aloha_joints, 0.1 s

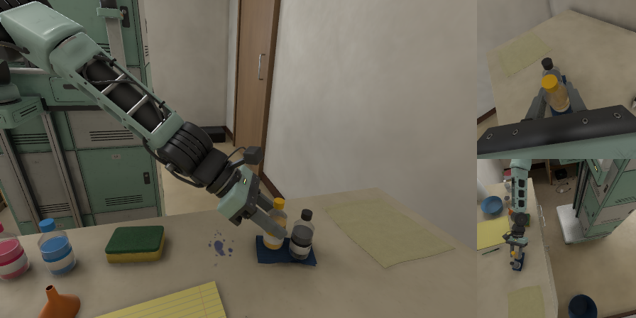R joints -37 72 26 65 12 -5 137, 709 534 872, 35 73 -59, 90 -44 0, 37. Torso joints 688. Camera 1020 347 1166, -87 27 -42, 28 96 5
[-0.649, 1.249, 0.455, 1.133, 0.218, -0.081, 2.397, 0.34, 0.688]

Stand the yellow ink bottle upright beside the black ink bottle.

[-0.642, 1.280, 0.472, 1.123, 0.208, -0.097, 2.383, 0.26, 0.689]
